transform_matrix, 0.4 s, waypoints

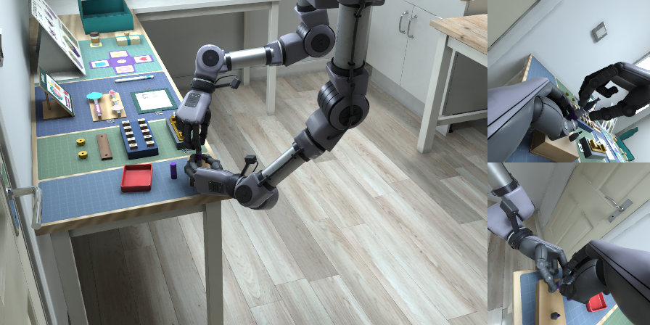R 295 -83 118, -2 0 -100, 60 80 -1, 15, tips 14 32 124, 22 63 126, 5 62 125, -12 41 60, -27 39 55. L 298 -78 75, 14 -99 0, -99 -14 0, 10, tips 15 -34 124, 21 -59 125, 5 -59 124, -12 -43 55, -28 -40 51. Base. Camera 444 1184 854, -18 -83 -53, -98 21 1
right matrix: -0.799 0.601 -0.017 0.295 0.601 0.799 -0.001 -0.083 0.013 -0.011 -1.000 0.118; gripper: 0.015; thumb: 0.014 0.032 0.124; index: 0.022 0.063 0.126; middle: 0.005 0.062 0.125; ring: -0.012 0.041 0.060; little: -0.027 0.039 0.055
left matrix: -0.001 -0.991 0.136 0.298 0.004 -0.136 -0.991 -0.078 1.000 -0.001 0.004 0.075; gripper: 0.010; thumb: 0.015 -0.034 0.124; index: 0.021 -0.059 0.125; middle: 0.005 -0.059 0.124; ring: -0.012 -0.043 0.055; little: -0.028 -0.040 0.051
base: 0.000 0.000 0.000

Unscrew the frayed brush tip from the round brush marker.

right matrix: -0.455 0.891 -0.008 0.296 0.891 0.455 0.006 -0.081 0.009 -0.004 -1.000 0.119; thumb: 0.015 0.032 0.124; index: 0.022 0.062 0.125; middle: 0.005 0.061 0.126; ring: -0.012 0.040 0.065; little: -0.027 0.038 0.059
left matrix: 0.001 -0.991 0.137 0.298 0.002 -0.137 -0.991 -0.078 1.000 0.001 0.002 0.074; gripper: 0.000; thumb: 0.018 -0.063 0.112; index: 0.021 -0.043 0.119; middle: 0.005 -0.048 0.120; ring: -0.012 -0.043 0.056; little: -0.027 -0.040 0.050
